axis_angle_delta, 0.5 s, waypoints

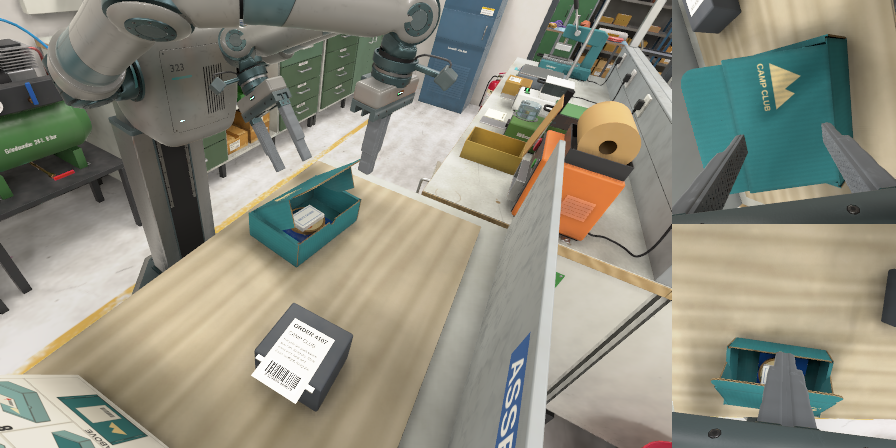R 667 -29 253, -7 1 -100, -2 -100 0, 0. L 475 -25 179, 64 -2 -77, -77 2 -64, 90. Base. Camera 930 -551 584, -39 66 -64, 80 59 12

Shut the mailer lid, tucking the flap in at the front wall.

right position: 0.0 0.0 -0.4; rotation: 0.63 0.24 -0.74 0.2; gripper: 0.1
left position: 0.1 0.0 -0.5
base: 0.0 0.0 0.0
